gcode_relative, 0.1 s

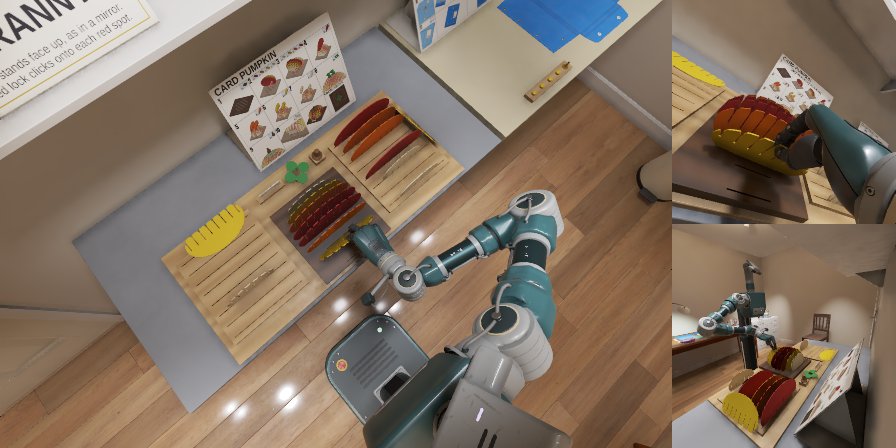R 416 -156 121, 50 -1 -86, 86 -8 50, 0, tips 15 39 124, 24 50 126, 7 52 125, -10 43 56, -22 42 51. Base. Camera 271 44 1082, 20 -19 -96, -65 -76 1

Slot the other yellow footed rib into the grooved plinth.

G91 G1 X7.0 Y-0.1 Z0.6 A-0.3 B2.9 C0.0 S0.0
